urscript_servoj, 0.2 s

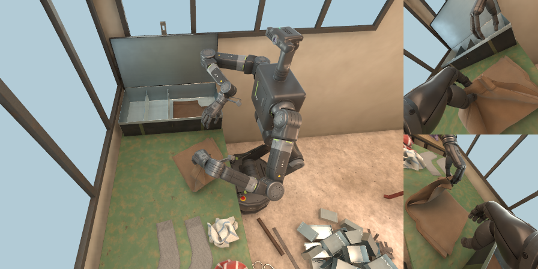R joints 90 28 -95 136 39 -75 81, 341 29 1003, 15 10 -98, 80 57 18, 53, tips 15 13 125, 21 81 125, 4 80 125, -12 81 122, -27 83 110. L joints 21 44 -2 106 90 -85 -44, 420 254 964, 8 -23 -97, -36 90 -25, 4, tips 16 -36 124, 21 -54 126, 10 -55 128, -13 -47 122, -27 -49 109. Torso joints 322. Base. Camera 489 870 1933, -7 -64 -77, -99 11 0
servoj([1.5752, 0.4820, -1.6591, 2.3781, 0.6756, -1.3176, 1.4117]) # right
rq_move(115) # right
set_thumb([0.015, 0.013, 0.125]) # right
set_index([0.021, 0.081, 0.125]) # right
set_middle([0.004, 0.080, 0.125]) # right
set_ring([-0.012, 0.081, 0.122]) # right
set_little([-0.027, 0.083, 0.110]) # right
servoj([0.3743, 0.7758, -0.0368, 1.8578, 1.5648, -1.4829, -0.7685]) # left
rq_move(245) # left
set_thumb([0.016, -0.036, 0.124]) # left
set_index([0.021, -0.054, 0.126]) # left
set_middle([0.010, -0.055, 0.128]) # left
set_ring([-0.013, -0.047, 0.122]) # left
set_little([-0.027, -0.049, 0.109]) # left
set_torso([0.322])
set_base([0.000, 0.000, 0.0000])

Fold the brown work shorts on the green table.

set_index([0.021, 0.080, 0.125]) # right
set_middle([0.004, 0.081, 0.126]) # right
set_ring([-0.013, 0.081, 0.122]) # right
servoj([0.4742, 0.7224, -0.1558, 1.8474, 1.4808, -1.4802, -0.7035]) # left
rq_move(255) # left
set_thumb([0.021, -0.075, 0.103]) # left
set_index([0.019, -0.030, 0.115]) # left
set_middle([0.005, -0.039, 0.119]) # left
set_ring([-0.013, -0.048, 0.121]) # left
